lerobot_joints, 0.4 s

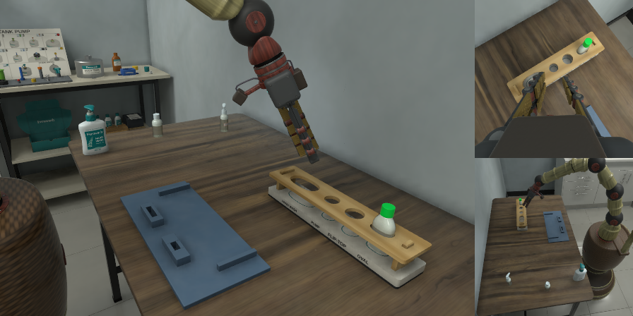R joints 26 17 18 88 -5 29 8, 682 -332 191, 40 -24 -88, -50 -86 1, 39. Torso joints 84. Base. Camera 201 -801 465, 49 76 -41, 84 -53 2
{"j1.pos": 26.1, "j2.pos": 17.0, "j3.pos": 18.0, "j4.pos": 87.9, "j5.pos": -4.9, "j6.pos": 29.0, "j7.pos": 7.7, "grip.pos": 30, "t1.pos": 83.9, "forward.pos": 0.0, "left.pos": 0.0, "turn_left.pos": 0.0}

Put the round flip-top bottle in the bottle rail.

{"j1.pos": 18.1, "j2.pos": 9.4, "j3.pos": 20.8, "j4.pos": 96.3, "j5.pos": -8.2, "j6.pos": 26.4, "j7.pos": 13.5, "grip.pos": 30, "t1.pos": 83.9, "forward.pos": 0.0, "left.pos": 0.0, "turn_left.pos": 0.0}
